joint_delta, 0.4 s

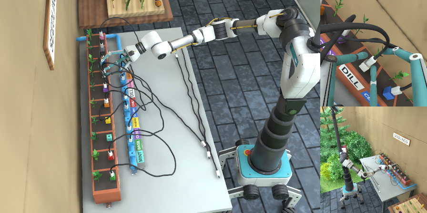R joints 51 35 -53 75 39 -23 94, 900 -211 948, 86 35 -36, 45 -87 22, 40, tips 0 -23 199, 30 12 201, -20 11 200. Torso joints 361. Base. Camera 622 1095 2294, 0 -62 -78, -100 1 0

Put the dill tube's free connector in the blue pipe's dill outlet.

R474528533561496467563494t500501500i491500499m501500500 B500500500
